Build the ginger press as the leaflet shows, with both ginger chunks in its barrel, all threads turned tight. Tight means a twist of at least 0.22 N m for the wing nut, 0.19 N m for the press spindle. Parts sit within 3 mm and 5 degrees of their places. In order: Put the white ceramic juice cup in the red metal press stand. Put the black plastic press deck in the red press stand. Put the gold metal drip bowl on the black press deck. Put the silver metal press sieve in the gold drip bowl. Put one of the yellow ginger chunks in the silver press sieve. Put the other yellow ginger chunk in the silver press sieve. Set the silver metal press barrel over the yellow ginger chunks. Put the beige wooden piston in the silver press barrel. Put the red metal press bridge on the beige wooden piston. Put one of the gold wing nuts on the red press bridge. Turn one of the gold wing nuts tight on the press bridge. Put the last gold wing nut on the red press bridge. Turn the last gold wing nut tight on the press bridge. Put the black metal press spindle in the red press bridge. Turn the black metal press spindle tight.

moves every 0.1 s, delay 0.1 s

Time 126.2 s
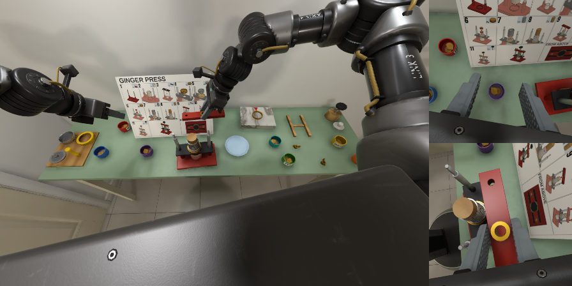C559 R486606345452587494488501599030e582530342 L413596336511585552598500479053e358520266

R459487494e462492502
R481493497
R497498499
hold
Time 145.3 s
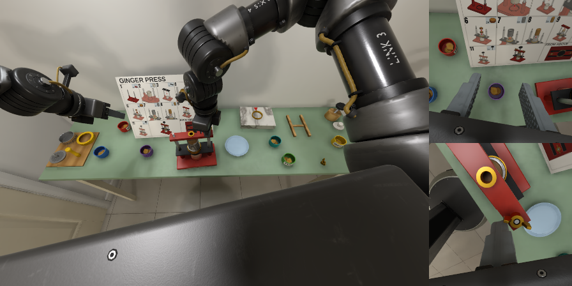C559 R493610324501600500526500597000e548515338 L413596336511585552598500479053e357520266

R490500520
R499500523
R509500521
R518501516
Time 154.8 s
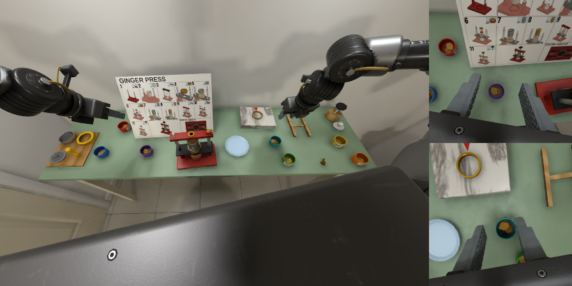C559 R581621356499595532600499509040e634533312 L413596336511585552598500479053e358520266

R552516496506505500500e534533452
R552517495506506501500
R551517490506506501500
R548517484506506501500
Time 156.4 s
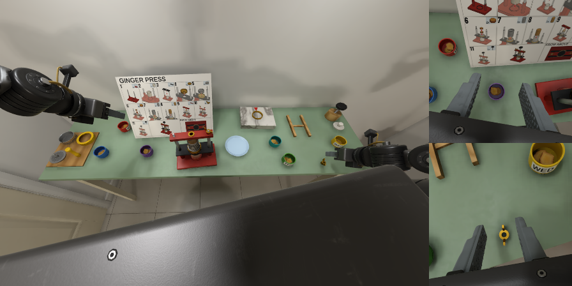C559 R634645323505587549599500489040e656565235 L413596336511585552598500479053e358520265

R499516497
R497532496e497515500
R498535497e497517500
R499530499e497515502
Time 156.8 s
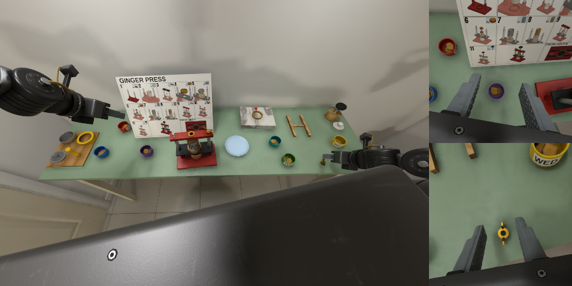C559 R633652323505587549599500489040e656568236 L413596336511585552598500479053e358520266

R500520499
R500510499
R499504499
hold
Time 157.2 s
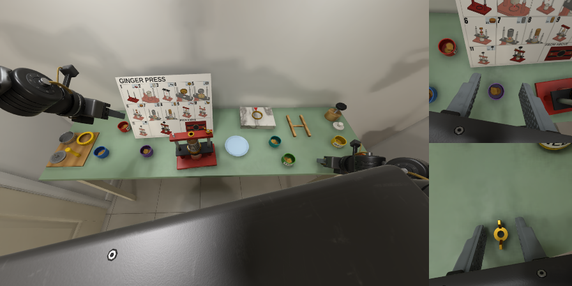C559 R633661322505587549599500489040e654572236 L413596336511585552598500479053e357520266

hold
hold
R500499500500500501468
hold
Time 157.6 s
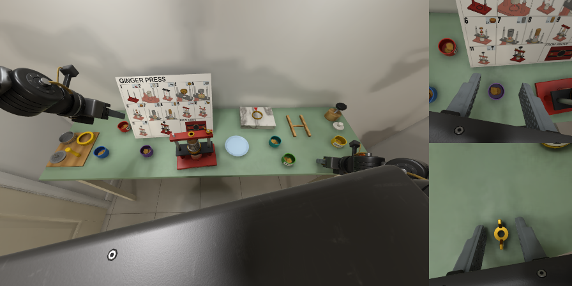C559 R633662322505587549599500489040e654573236 L413596336511585552598500479053e357520266

hold
hold
hold
hold
R500492500
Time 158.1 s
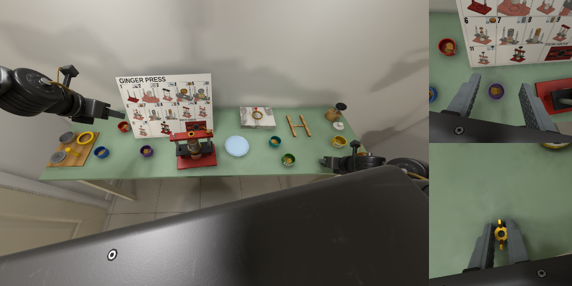C559 R633661322505587549599501489017e655572236 L413596336511585552598500479053e357520266

R500476501
R496466508e505483506
R490465520500499499500e506484523
R485469533500498499500
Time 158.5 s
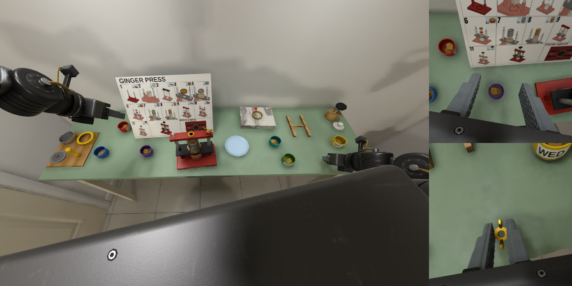C559 R632653323504587549599501489017e655568237 L413596336511585552598500479053e357520266

R481476543499497500500e507474559
R476480545499496500500e502471566
R469481542500496500500
R462480535500495500500
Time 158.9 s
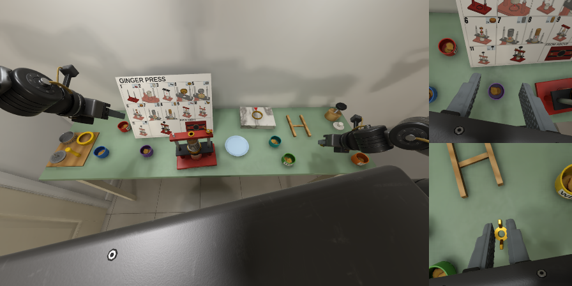C559 R624642339503587549600500494017e658558259 L413596336511585552598500479053e357520266

R456480526500493500500
R450481517500491500500
R447483509500491500500
R446485503500491500500
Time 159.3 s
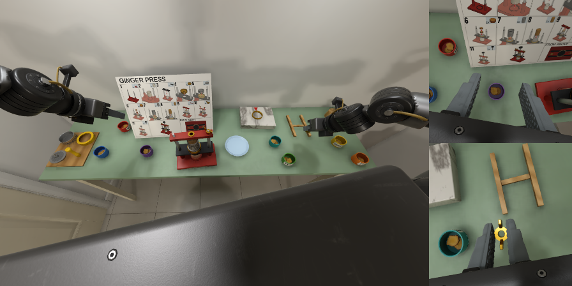C559 R606633351498587549600500504017e653552281 L413596336511585552598500479053e357520266

R445486500500491500500e477484547
R444485500500491500500
R445485500500491500500
R445486500500491500500
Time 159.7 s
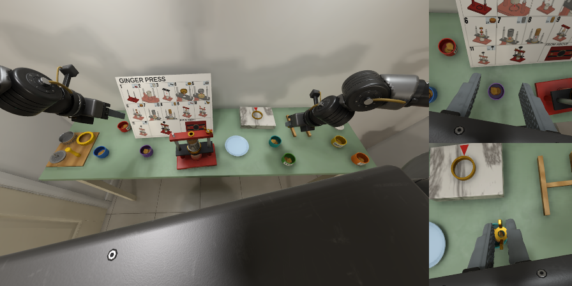C559 R582627352492587549599500517017e643545302 L413596336511585552598500479053e357520266

R445485500500491500500
R445485500500491500500e454477543
R445485500500491500500e451477539
R446486500499491500500e450478533
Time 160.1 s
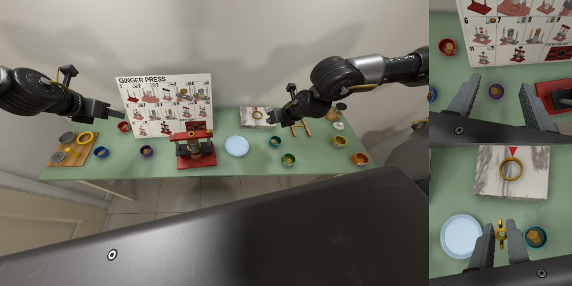C559 R555620352485587547595500531017e620534326 L413596336511585552598500479053e357520266

R445485500500491500500e448479529
R445485499500491500500e448481524
R445485499500491501500e450482518
R445485500500491501500e452485514
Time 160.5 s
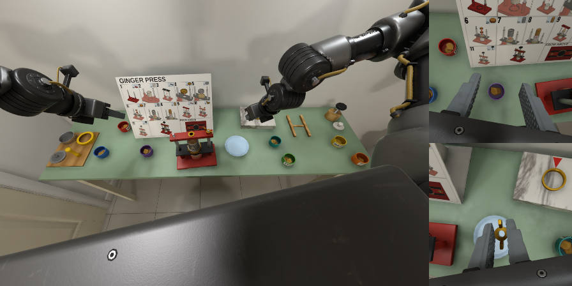C559 R535614352479587545591500542017e602528335 L413596336511585552598500479053e358520266

R446486500500491500500e453486511
R446486499500491500500
R446485499500491501500
R445485497500491501500
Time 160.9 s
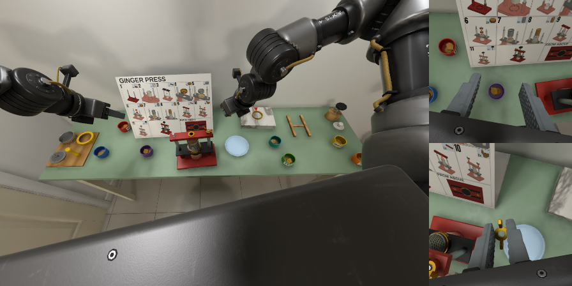C559 R511608352474587541584500554017e582521340 L413596336511585552598500479053e358520266

R445487493500491500500
R448490485500491500500
R451493476500491500500e453492496
R456497467500492501500e453491493
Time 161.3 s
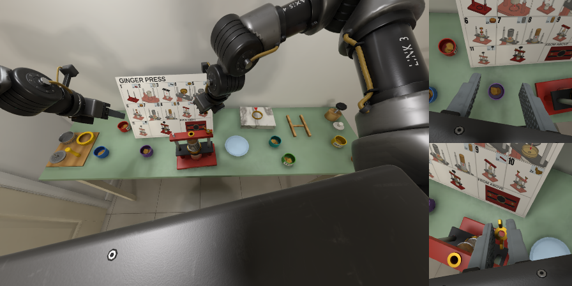C559 R488603348468587537576500565017e563519341 L413596336511585552598500479053e358520266

R463501459500494501500e452493491
R471505453500496501500e451494488
R476507450500496500500e448491482
R483506461e460492484
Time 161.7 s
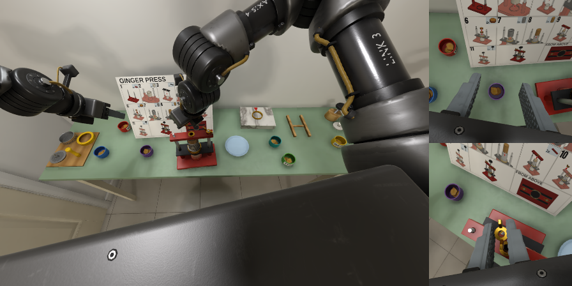C559 R471604331465587534570501571017e542515337 L413596336511585552598500479053e358520266

R493503481
hold
R502500501
hold
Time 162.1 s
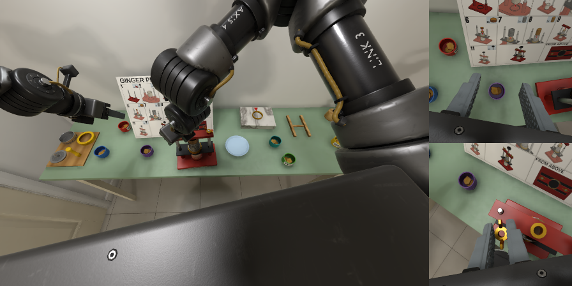C559 R467605321464587533568500573017e531513333 L413596336511585552598500479053e358520266

R497500503
R491500507
R488501511
R488503513
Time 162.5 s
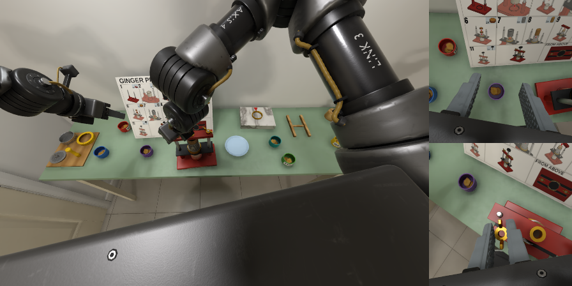C559 R465605323464587533568500573017e531514333 L413596336511585552598500479053e358520266

R491506511
R494507507
R497507502
R499508500
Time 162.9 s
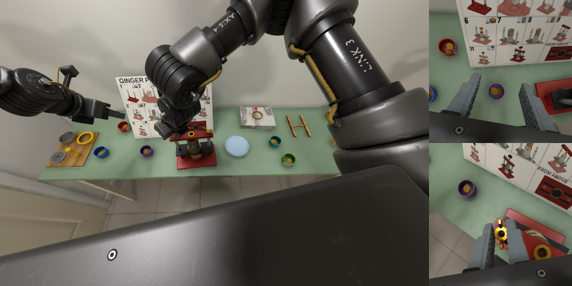C559 R461607327464587533568501573017e530517334 L413596336511585552598500479053e357520266

R500508500
R500508500
R501505500
hold
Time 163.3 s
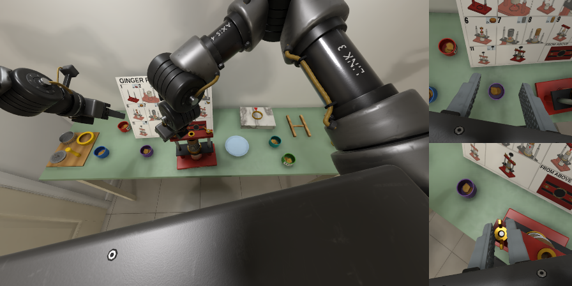C559 R461611327464587533568501573017e530521335 L413596336511585552598500479053e358520266

hold
R501502500500500500513
hold
hold
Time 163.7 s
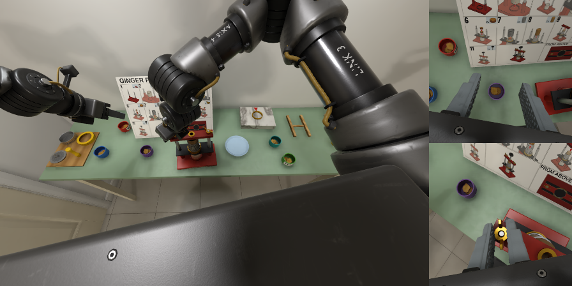C559 R461611327464587533568501573020e530521335 L413596336511585552598500479053e358520266

hold
R500493500
R500480500
R502478501497501497470
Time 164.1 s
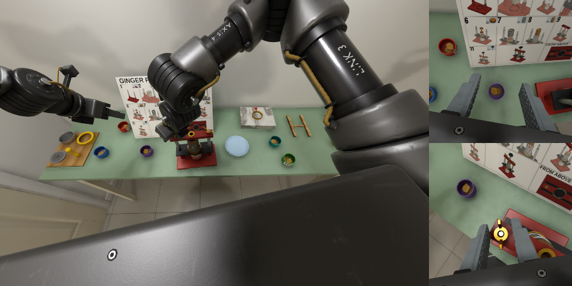C559 R461609327464587533568501573030e530520335 L413596336511585552598500479053e358520266

R505490502492504493500
R507500503488506490500
R507502503487507488500
R507502503487507488500
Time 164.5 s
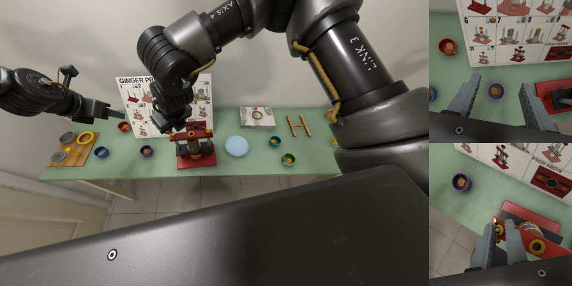C559 R463605328476594524573502568007e531516334 L413596336511585552598500479053e357520266

R507501502487506489500
R508501502487507489500
R508501502487507489500
R506504502490505491500
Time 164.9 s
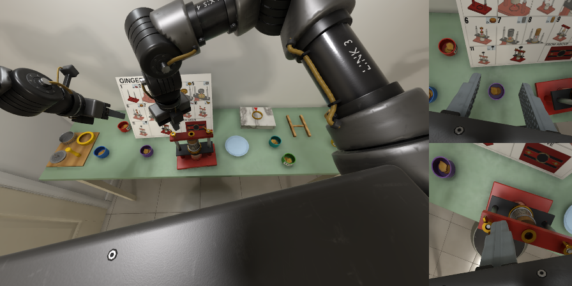C559 R466606329494600506580501560000e529517333 L413596336511585552598500479053e358520266

R503510501
R500511500499501499500
R500506499
hold
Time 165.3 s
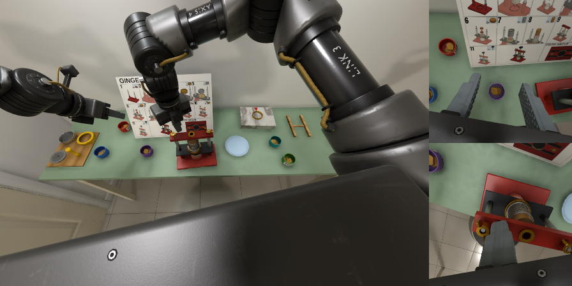C559 R467609330500600500582500557000e526520333 L413596336511585552598500479053e358520266

hold
hold
R502500491e500496498
R503500481
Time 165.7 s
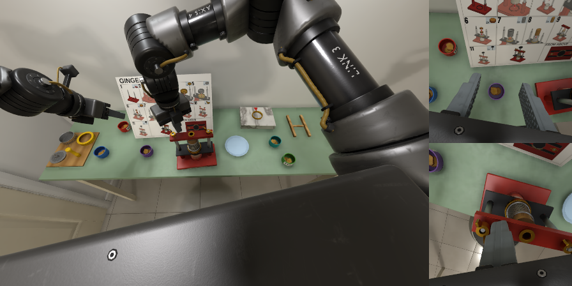C559 R467610329500600500582500557000e526520333 L413596336511585552598500479053e358520266

R497500478
R489499481
R482500488
R477500495
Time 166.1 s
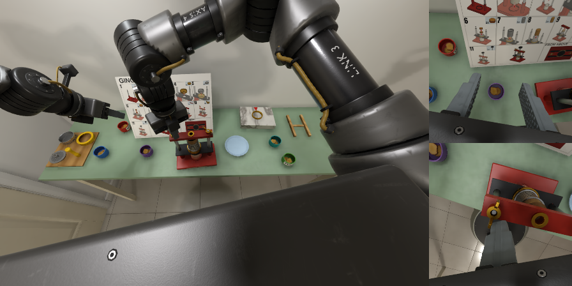C559 R465609321500600500582500557000e523519331 L413596336511585552598500479053e357520266

R477500506
R482500515
R492500522
R502500524
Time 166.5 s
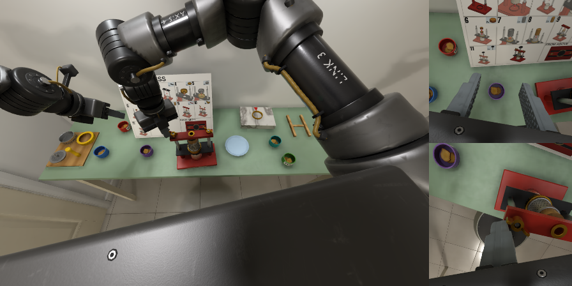C559 R457609325500600500582500557000e516520328 L413596336511585552598500479053e358520266

R513500521
R520500514
R524500505
R523500494
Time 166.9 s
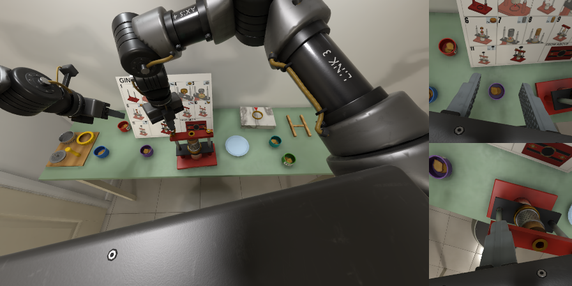C559 R462609332500600500582501557000e520520330 L413596336511585552598500479053e358520266

R517500485
R510500479
R500500477
R490500478
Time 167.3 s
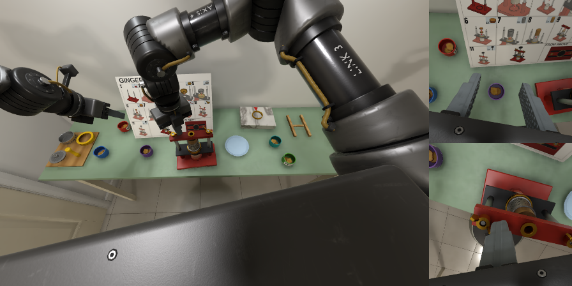C559 R468609325499600500582500557000e526519333 L413596336511585552598500479053e357520265

R481500485
R476500493
R477500504
R481500514
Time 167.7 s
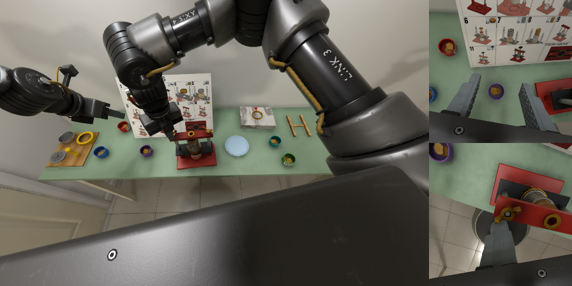C559 R460610321500600500582500557000e519520329 L413596336511585552598500479053e358520266

R490500521
R499501524
R510501521
R518500515e516495508
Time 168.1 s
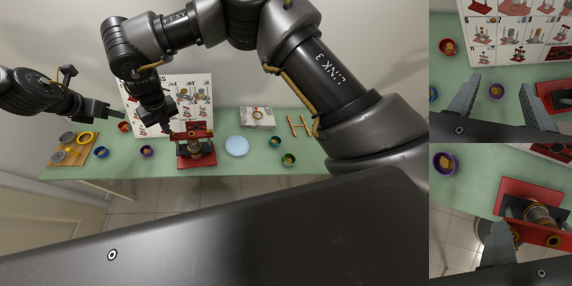C559 R457610329500600499582501557000e516521328 L413596336511585552598500479053e358520266

R523500507
R524500497
R519500487
R512500480
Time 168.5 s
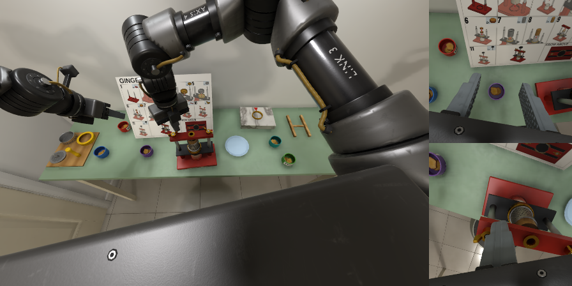C559 R466610330499600500582501557000e524520332 L413596336511585552598500479053e357520266

R502500476
R492500478
R483500484
R477500491
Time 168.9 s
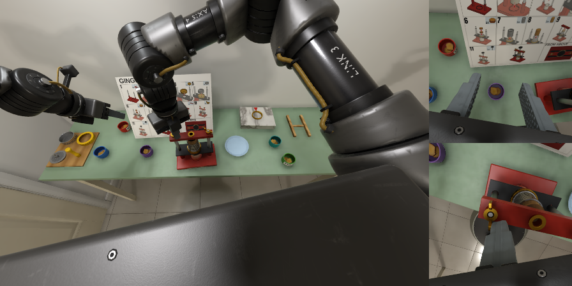C559 R466610322500600500582500557000e523520332 L413596336511585552598500479053e357520266

R477500502
R480500512
R488500520
R497500524
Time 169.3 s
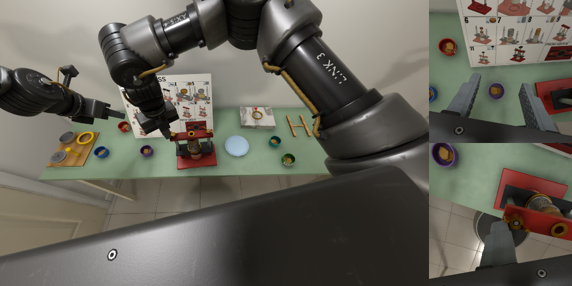C559 R457610324500600499582500557000e516521328 L413596336511585552598500479053e358520266

R509500522
R517500516
R523500509
R524500499
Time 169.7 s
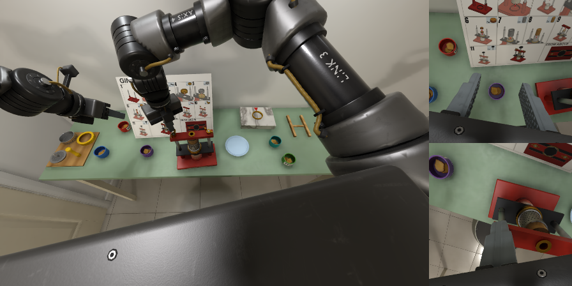C559 R461610331500600500582500557000e519521330 L413596336511585552598500479053e358520266

R520500488
R513500481
R504500477
R494500477
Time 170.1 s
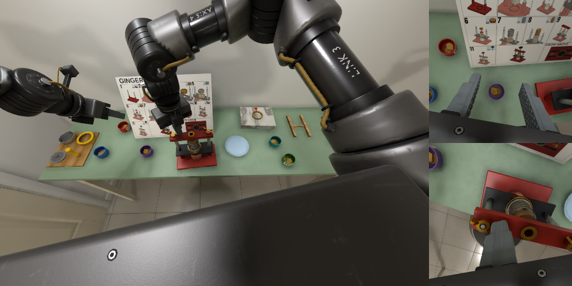C559 R468611326499600500582500557000e526520333 L413596336511585552598500479053e357520266

R484500483
R478500490e478499488
R476500499
R479500510
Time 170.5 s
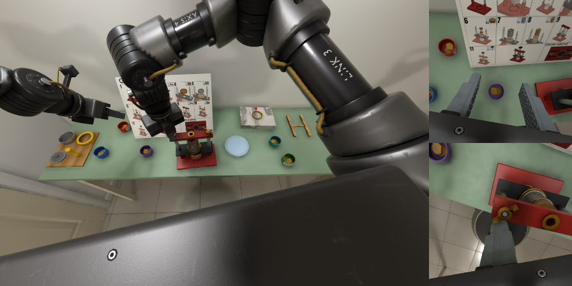C559 R460611321500600500582500557000e517520329 L413596336511585552598500479053e358520266

R486500518
R495500524
R506501523
R515501519
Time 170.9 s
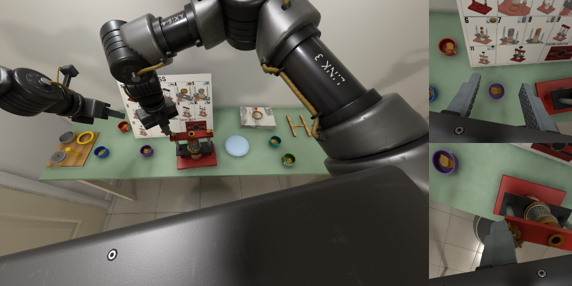C559 R457611328500600499582500557000e515521328 L413596336511585552598500479053e358520266

R522500510
R525500501
R521500490
R515500483
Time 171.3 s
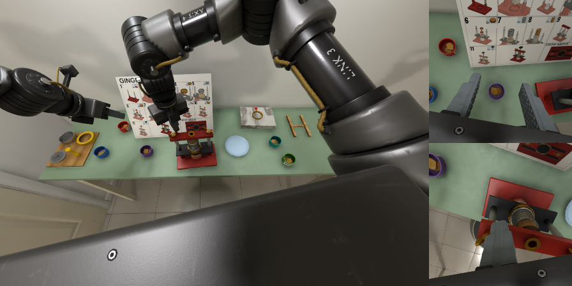C559 R465611331499600500582501557000e523520331 L413596336511585552598500479053e358520266

R508500483
R502499487
R500500493
R500500497
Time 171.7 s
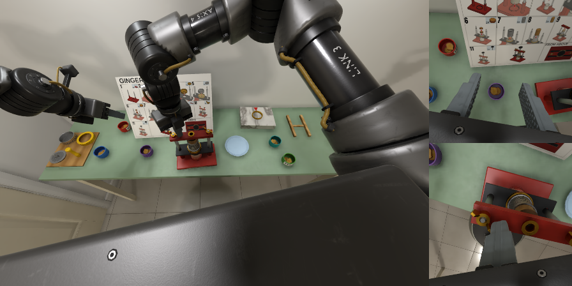C559 R468611325499600500582500557000e526520333 L413596336511585552598500479053e357520266

hold
hold
R500493499
R499486499500500500530
R494488501
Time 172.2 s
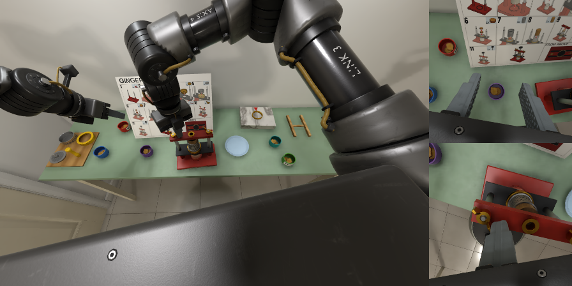C559 R468610324500600500582500557000e526519333 L413596336511585552598500479053e358520266

R488495502500501500500
R486500503500502499500
R487503504500503500500
R492511502
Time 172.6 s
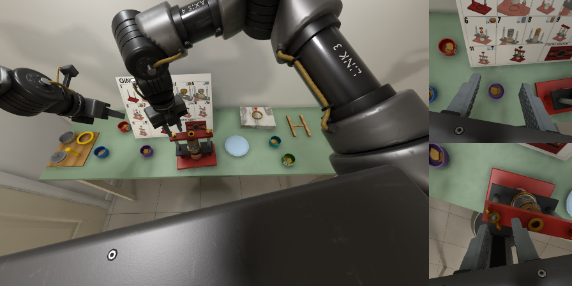C559 R464607325500600500583500556030e522518330 L413596336511585552598500479053e357520266

R498518501
R501515500500500500500
R501508500
hold
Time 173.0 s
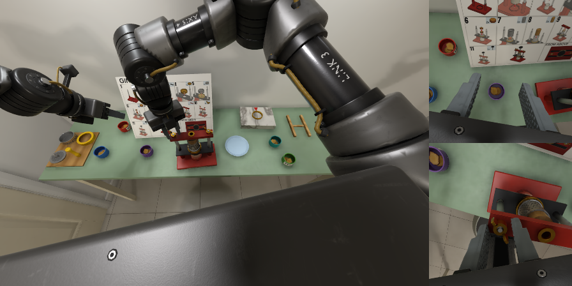C559 R462613326500600500584500555030e520522331 L413596336511585552598500479053e357520266

hold
R500500499500500500481
R500500500
hold
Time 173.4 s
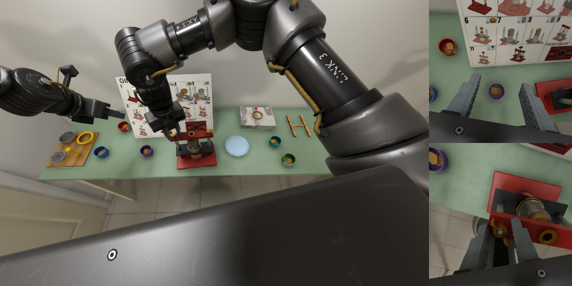C559 R462613326500600500584500555030e520523331 L413596336511585552598500479053e358520266

hold
hold
hold
R501500500500502500493
R501500500500513500504
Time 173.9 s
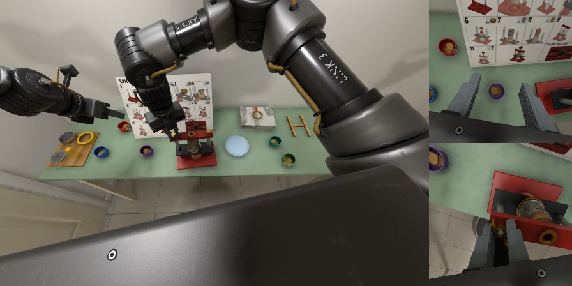C559 R462613326500600500584500555017e520523331 L413596336511585552598500479053e358520266

R501500500500526500500
R501500500500532500500e500502501
R501500500500533500500e499495498
R500500500500533500500
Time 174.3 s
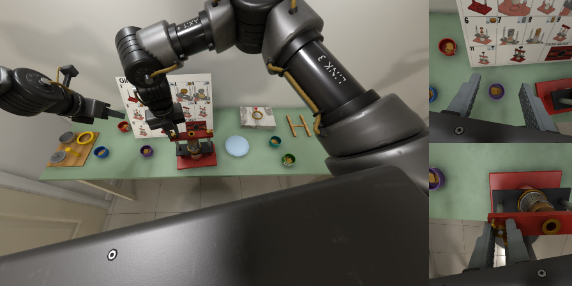C559 R462614326500600500598500520017e520523331 L413596336511585552598500479053e358520266

R500500500500533500500
R500500500500533500500e501499500
R500500500500531500500e499493497
R500500500500520500500
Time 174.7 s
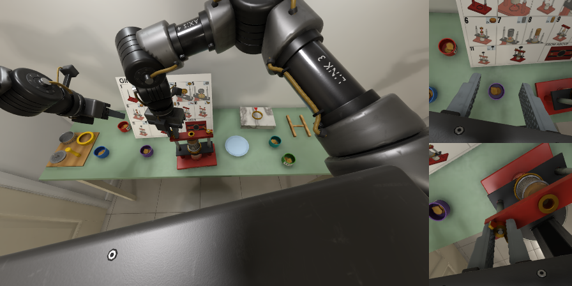C559 R462613326500600500598500478017e520524331 L413596336511585552598500479053e358520266

hold
hold
R500500500500502500514
hold
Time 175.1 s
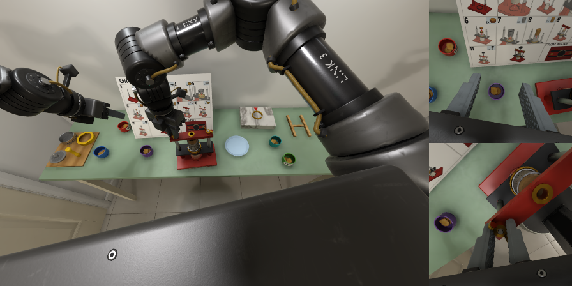C559 R462613326500600500593500462017e520523331 L413596336511585552598500479053e358520266

hold
R500500500500501500500
R501498500
R501489500
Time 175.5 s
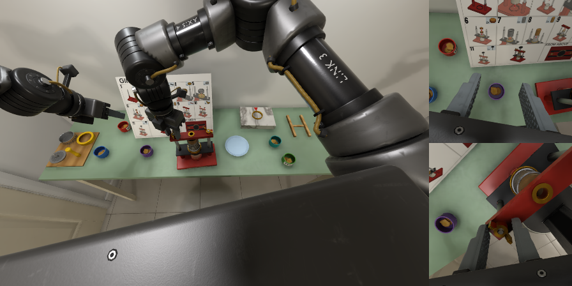C559 R462613326500600500592500461031e520523331 L413596336511585552598500479053e358520266

R500479500
R500474500
R500475499e503479493
R500485500e502484494
